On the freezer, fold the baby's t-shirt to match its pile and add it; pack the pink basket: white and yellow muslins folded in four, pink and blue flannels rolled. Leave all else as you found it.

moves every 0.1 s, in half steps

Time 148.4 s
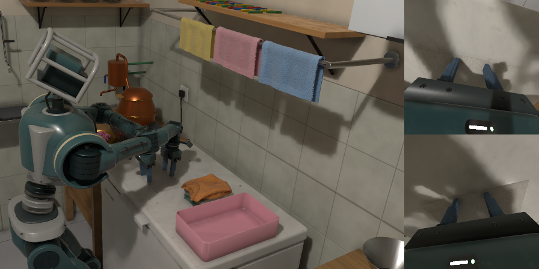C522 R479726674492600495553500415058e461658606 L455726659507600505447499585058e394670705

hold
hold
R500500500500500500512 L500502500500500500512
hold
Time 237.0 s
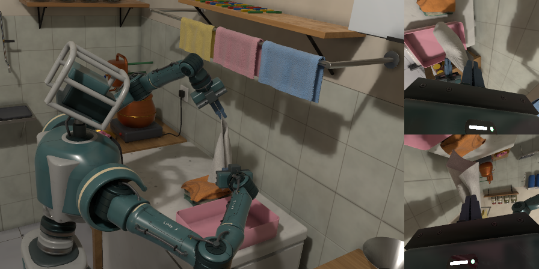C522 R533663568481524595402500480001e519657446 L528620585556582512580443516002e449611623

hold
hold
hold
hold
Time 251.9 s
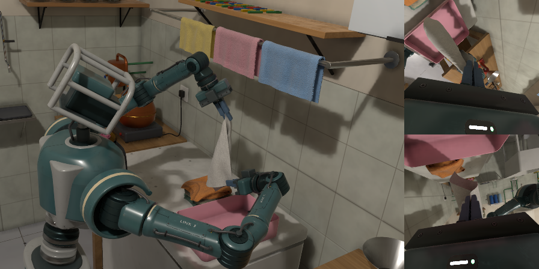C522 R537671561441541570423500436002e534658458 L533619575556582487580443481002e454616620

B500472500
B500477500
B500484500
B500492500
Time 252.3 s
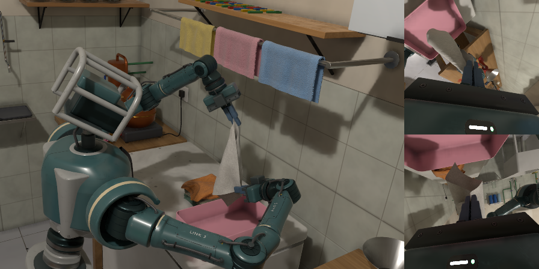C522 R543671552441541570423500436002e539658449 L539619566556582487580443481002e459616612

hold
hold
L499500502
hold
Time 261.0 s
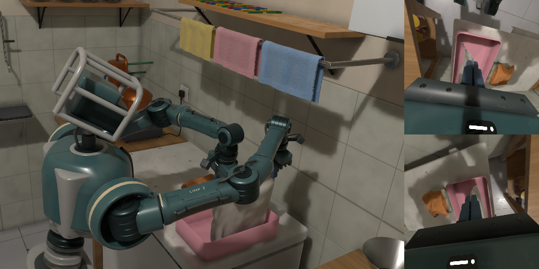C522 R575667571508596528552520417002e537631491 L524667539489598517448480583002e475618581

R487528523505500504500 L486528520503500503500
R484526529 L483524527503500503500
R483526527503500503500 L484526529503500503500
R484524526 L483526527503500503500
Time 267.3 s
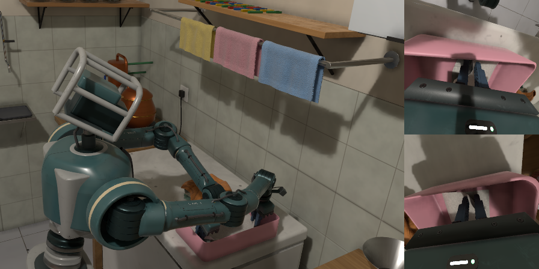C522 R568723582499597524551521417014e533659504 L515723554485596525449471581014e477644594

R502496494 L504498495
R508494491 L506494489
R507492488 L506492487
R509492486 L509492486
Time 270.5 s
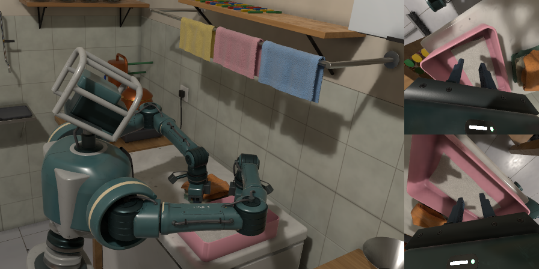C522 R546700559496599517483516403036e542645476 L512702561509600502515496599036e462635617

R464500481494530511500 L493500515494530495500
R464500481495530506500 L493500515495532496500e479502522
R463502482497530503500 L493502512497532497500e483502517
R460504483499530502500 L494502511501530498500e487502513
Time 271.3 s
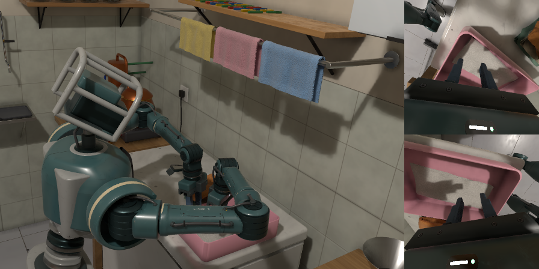C522 R529702552497599515440510421039e542645470 L509703566512599495559497580039e454638625

R460514488497530503500 L495510509503532500500
R464518491497530503500 L495514509501530498500
R468520492499532504500 L496516507501530498500
R474520494499532504500 L496520505501532498500
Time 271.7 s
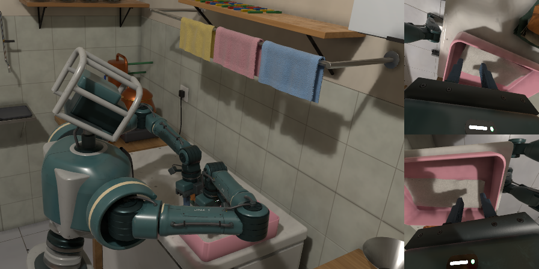C522 R521706550498599515423508437039e543646470 L508706568512599494577495564039e453640627

R480526496499528502500 L499524502501530498500
R486546499499520502500 L497542500501520498500
R491558498 L497558500501510498500
R496540499 L498542499500504500500
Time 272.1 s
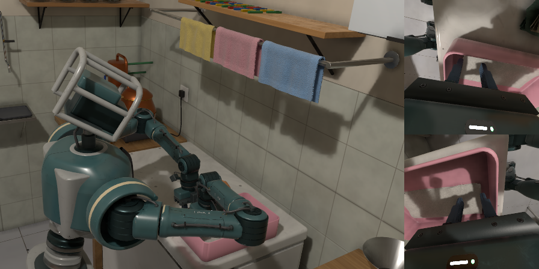C522 R518716549498599514416506447039e542650472 L508716568512599493585494553039e453645627

R499514502500500500500
R500502500
L500500500
hold
R500504500 L500504500
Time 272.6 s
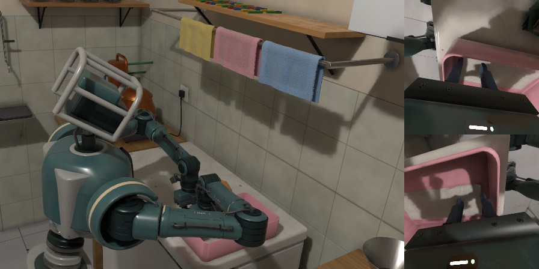C522 R518717550498599514415506447039e542651472 L508716568512599493585494553039e453646627

R498508499 L498510499
R497510497 L498512499
R497510497500502500500 L498510499e504500498
R498512499 L498510499e501498498
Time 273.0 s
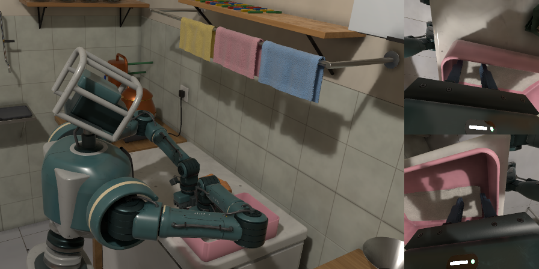C522 R518719549499599514415506447039e542652472 L507719568511599493585494553039e453647627

R498512499 L498512499
R498512499 L498512499
R498510499 L498510499
R498510499 L498510499
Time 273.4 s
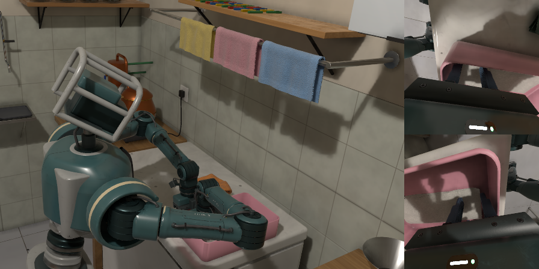C522 R517721549499599514415506448039e542654472 L507721568511599493585494553039e453648627

R498510499 L500510500
R498512499 L500512500
R498512499 L498512499
R500510500 L498510499
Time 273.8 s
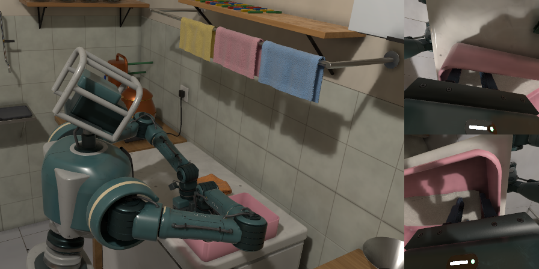C522 R517724549499599514415506448039e542655472 L507724567511599493585494553039e454649626

R500510500 L500510500
hold
hold
R500500500
L499500502
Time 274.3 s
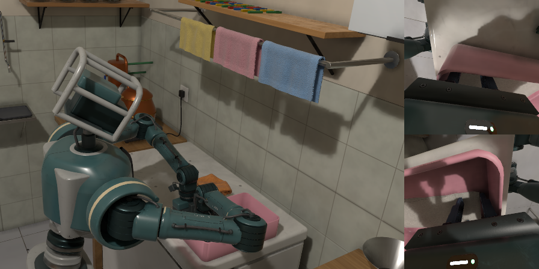C522 R517725548499599514415506448039e542656472 L507725567512599493585494553039e454650626

hold
R500502500 L500502500
R500504500 L501504498
R500504500 L501506498
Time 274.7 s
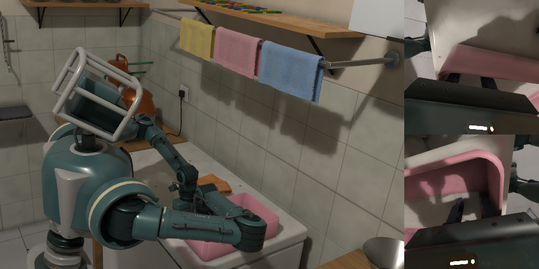C522 R517725548499599514415506448039e542656472 L507725568512599493585494553039e454650626

R499504502 L500506500
R499506502 L500506500
R502506501
R502506501
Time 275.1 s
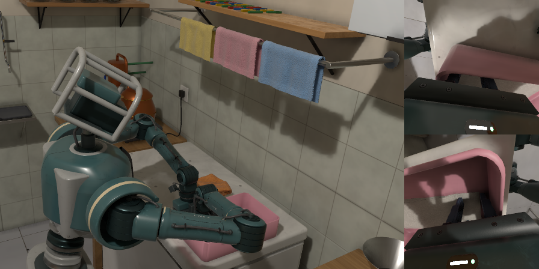C522 R517726549499599514415506448039e542656472 L507726567511599493585494553039e454651626

hold
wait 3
R500506500500500500495 L500506500501502498495
R503506500 L502506501
R504506501501500498492 L505506504501500498495
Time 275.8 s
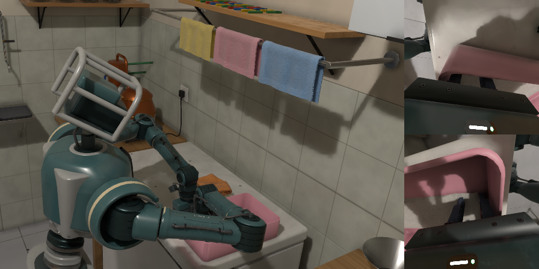C522 R517726549498599513415506447034e542656472 L507726567512599493585494552034e454651626

R507506504 L506506505
R506504502500500497494 L505506504503500497494
R506506502 L506506505
R505506504503500497495 L505506504501500496495
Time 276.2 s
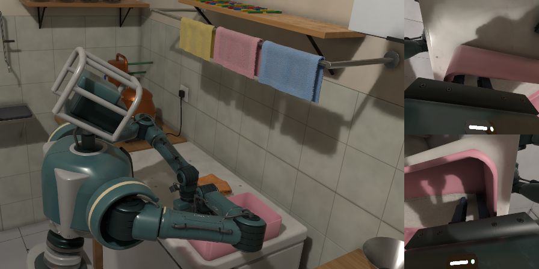C522 R518726549500599514415507448023e542656473 L508726568513599494585492552024e454651626

R507504504503500497500 L506506505501500496500
R506506502503500497495 L505506504503500497494
R506506502503500497500 L506506505504500495500
R504506501501500496495 L505506504504500495496
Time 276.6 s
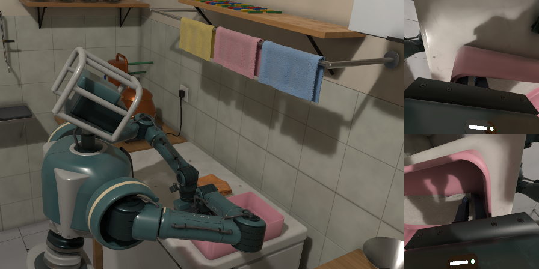C522 R519726550503599516415511448014e542656472 L509726569516599496585489552013e454650626

R506506502502500494500 L507506504504500493500
R506506502502500494497 L506506505504500493496
R506506502503500497500 L508506506
R504506501501500498495 L505508504
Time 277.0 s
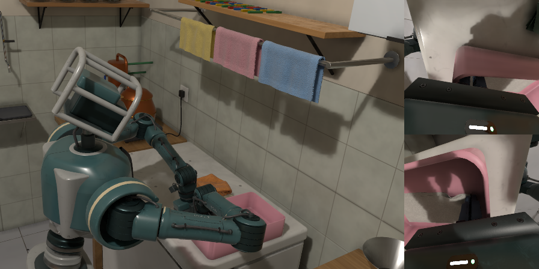C522 R520726551506598519416515448002e542656472 L510725569520598498584484552007e454650626

L505506504
R503508500
hold
R501506498497500500500 L500502500500500500495
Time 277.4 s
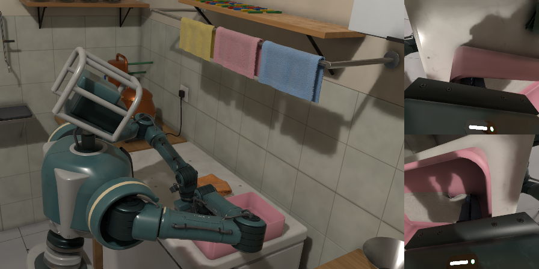C522 R521726551507598519416516448002e542656472 L511726570520598498584484552004e454650626

L500502500
L502504501
R501508498 L502506501
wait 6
R501506498
hold
hold
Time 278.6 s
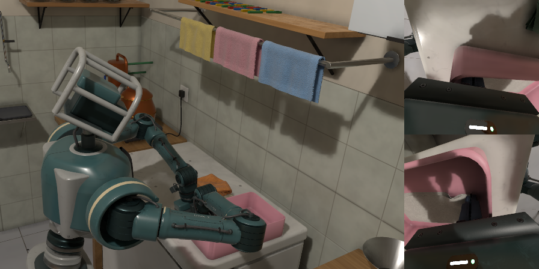C522 R521726552507598519416516448002e542656473 L511726570520598498584484552002e454650626

R501508498
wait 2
R500508497 L499506502
R495506493 L494506498
R491508492 L490508497
R488508493 L488508495
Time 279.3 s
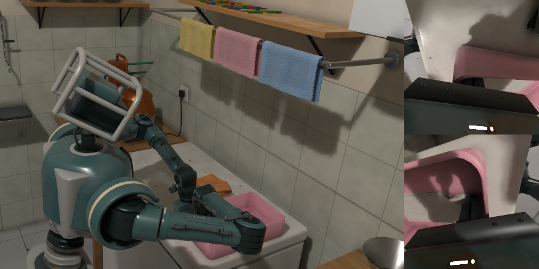C522 R520726551507598519416516448002e542658472 L510726569521598498584483552002e454650626

R488508493 L485508496
R489510491 L487508497
R489510491 L488508495
R489510491 L488508495
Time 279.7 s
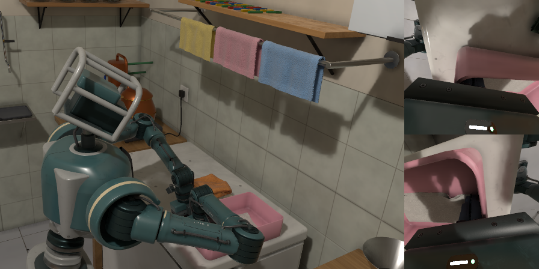C522 R517726550507598519416516448002e541664471 L507726568521598498584483552002e453650627

R489510491 L488508495
R489508491499500502500 L488508495
R491508492 L490508497
L494508498500500503500
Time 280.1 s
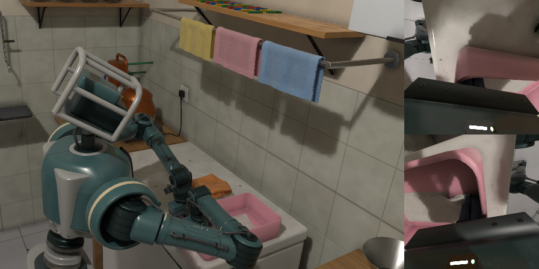C522 R515726549507598519416516448002e540668469 L506726567521598498584483552002e453651627

hold
hold
R501496498e490532500 L499496502
R503484500496500502500 L502484504499500504500
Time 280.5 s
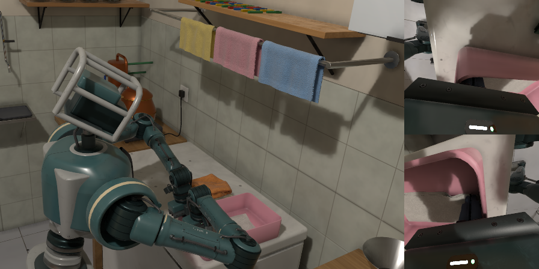C522 R515725549506598518416515448002e539671469 L506725567520598498584484552002e453650627

R507474501496500502500 L506472505498498506500
R509470502 L508470506
R509472505497500503500 L511474506497500503500
R512474505499500504500 L512474507
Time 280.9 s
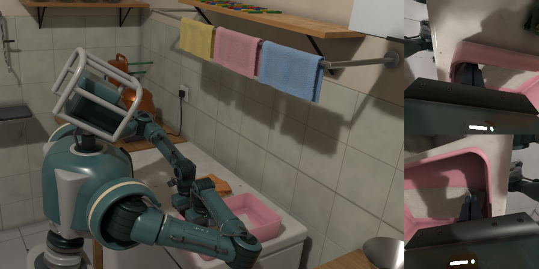C522 R517719550504599516416512448002e539669470 L508719568517598496584488552002e453648627

R513474506 L514474509499500502500
R515476507500498503500 L516476508499498502500
R518478510499498504500 L518478510497498503500
R519480508499500504500 L520480511497500503500
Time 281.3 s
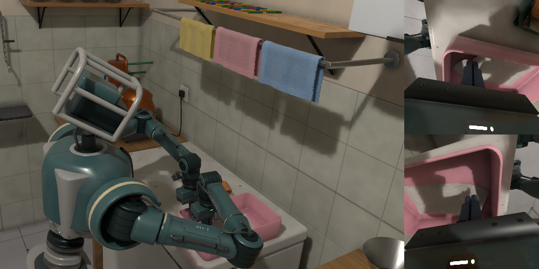C522 R521714552501599517416510447002e540667471 L511713570515599494584490553002e453645627

R512486505 L512488507
L503496503
hold
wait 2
R497504497 L497504500
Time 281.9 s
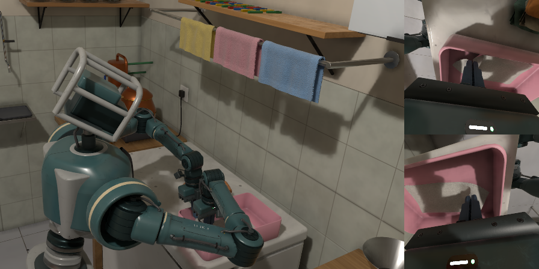C522 R522713552501599517416510447002e540666471 L512712570515599494585491552002e453645627

R494508495499500502500 L494508498
R492508494 L493510496499500502500
R491508495497500500500 L493508496
R491508495497500500500 L493508496
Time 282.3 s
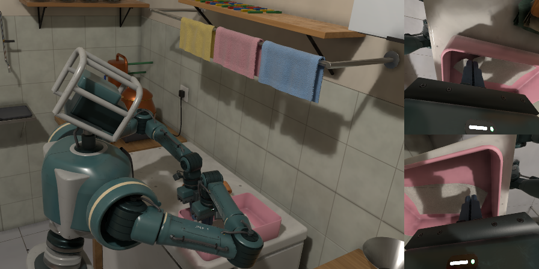C522 R520714551501599516415509447002e540667471 L511714570514599493585491552002e452646627

R491508495499500502500 L493510496500500503500
R492508494499500502500 L493510496
R494508495499500502500 L493510496
R494508495499500502500 L494510498499498502500
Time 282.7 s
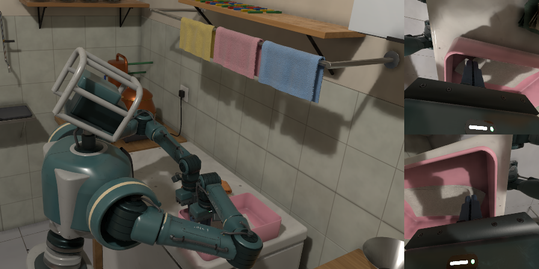C522 R519716550500599515415508447002e540668471 L509716569513599493585492552002e453647627

R493508496499500502500 L494508498
R494510495 L494508498500500503500
R494510495499500502500 L494510498
R494508495 L494510498
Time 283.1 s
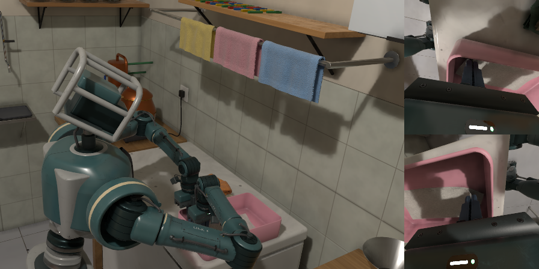C522 R517718550499599514415506448002e540669471 L508718568512599492585494552002e453648627

R494508495497500500500 L494510498
R494508495 L496510499499498502500e503498500
R495510496499500502500 L496510499
R495510496 L496510499
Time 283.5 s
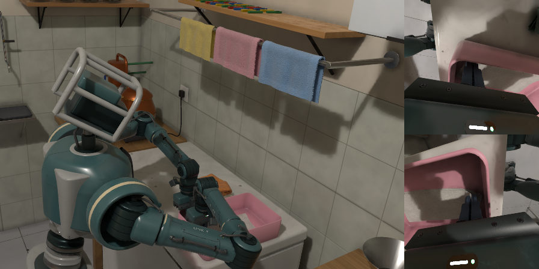C522 R516720549498599513415505448002e539670471 L507720567511599492585495553002e453648627

R494510495499500502500 L494512498502500501500
R494510495 L496512499500500503500
R495510496 L494510501
R495510496499500502500 L494510501
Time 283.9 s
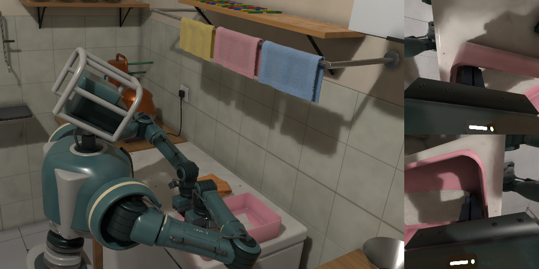C522 R515722548498599513415505448002e539671470 L506722567510599492585496553002e453649627

R495510496 L496510499
R495510496 L496512499
R497508497
L499504502
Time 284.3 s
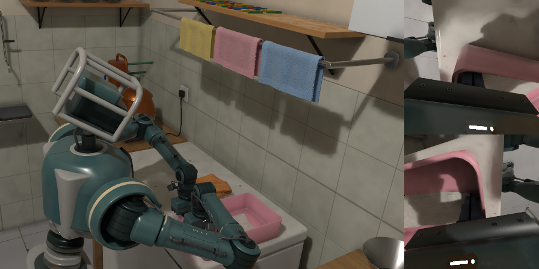C522 R514724548497599512415504448002e539672470 L505724566510599492585496553002e453651627

hold
hold
L500500500
R503500500499500502512 L502500501499500502512
R504498501 L503498503
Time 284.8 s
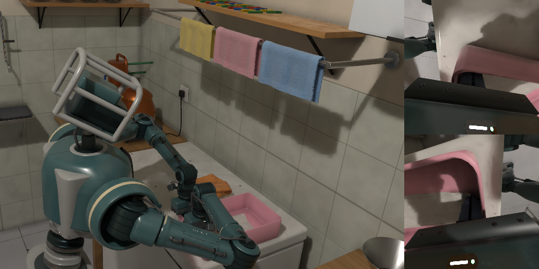C522 R514724548497599512415504448003e539672470 L505724566510599492585496553003e453651627

R505496504 L506498502500500500500
R503496503 L504498501
R503498503 L504498501
R503498503 L503498503
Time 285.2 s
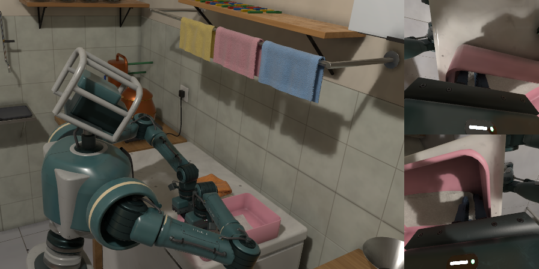C522 R515724548496599512415503448014e539672470 L506724567510599491585496553014e453651627

R503492503 L502492501
R502484501 L502484501
R502478501 L502478501
R502476501 L502476501
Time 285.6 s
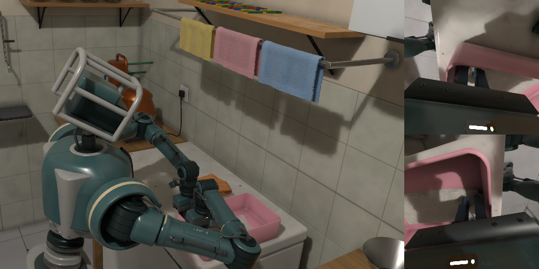C522 R515721548496599512415503448014e539671471 L507721567510599491585496553014e453649627

R509478505500498500505 L509476505500500500505
R521482509 L522480511
R531484515500500500507e505482507 L531484515500500500505
R533484517 L534486515
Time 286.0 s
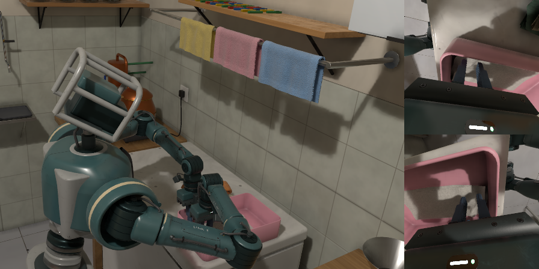C522 R519716550496599512415503447024e540668472 L511716570510599491585496553024e453647627

R536488519 L537488518
R543496523 L543496523
R549502525499500502504 L551502526499500502505
R551502526 L554504526e521504484
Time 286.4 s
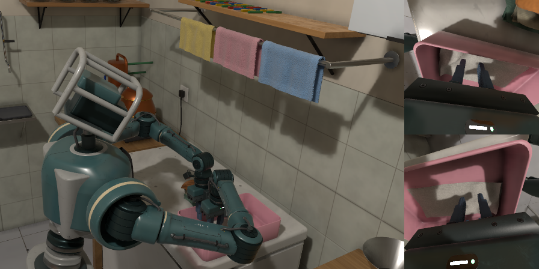C522 R527715554496599512415503447028e540666475 L519715574510599491585496553028e456648624

R551500526 L551502526499500502500e520500482
R551500526502500501500 L549502525
R551502526500500503505 L549502525500500500504
R548502527 L551502526497500500500
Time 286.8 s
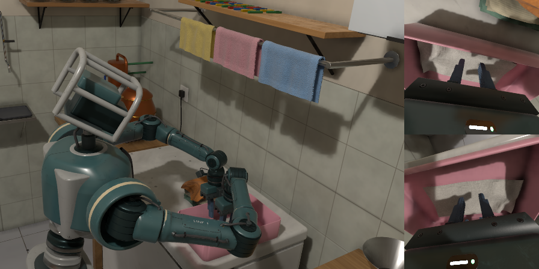C522 R540715561494599511415501447033e540665480 L531715580508599490585498553033e461649620

R549502525 L552502528497500500503
R551502526500500500500 L551502526
R551502526500500503504 L551502524
R549500525 L551502526500500500500
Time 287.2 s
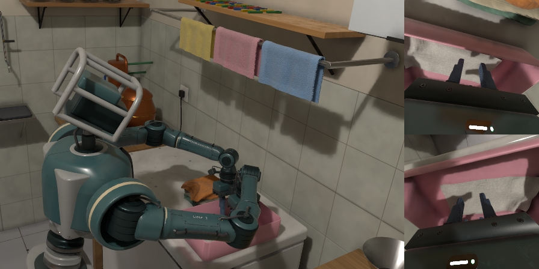C522 R551716567493599511415500447037e538664488 L543716586508599489585500553036e467652613

R549500525500500500503 L552502528499500502504
R550502528500500500500 L554502526
R537502521 L540502520
R518500510 L520500511
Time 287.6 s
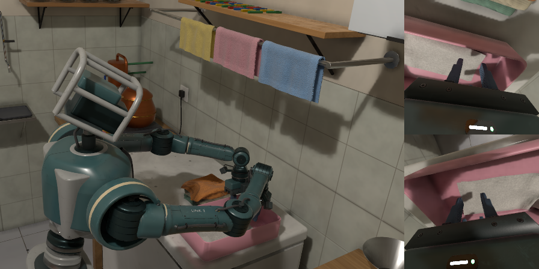C522 R561716572492599511415499447040e536662497 L553716591506599488585501552040e475654599

hold
R500500500
hold
hold
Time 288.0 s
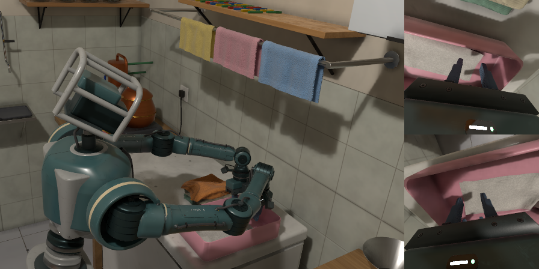C522 R562716572492599511415500447040e536662498 L553716592507599488585501553040e475654599

R503506500497500500500 L502506501496498499500
R505510497494500498503 L503512500494498498503
R505512497493500496500 L504514501494500498500
R505514497493502496503 L504514501494500498505
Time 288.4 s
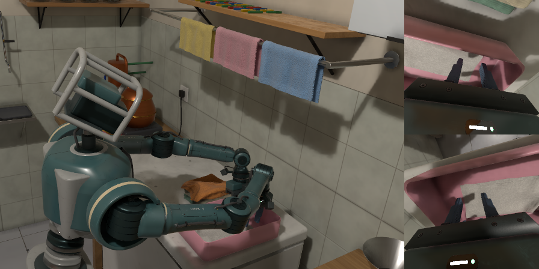C522 R563718572494600507415499447044e535662500 L554718592508598484585501553040e475656598

R504514498493500496500 L504514498494500498500
R503516500494500498500 L504514498494500498500
R504518498494500498500 L503516497494500498500
R504518498496500499500 L501518498496500499500
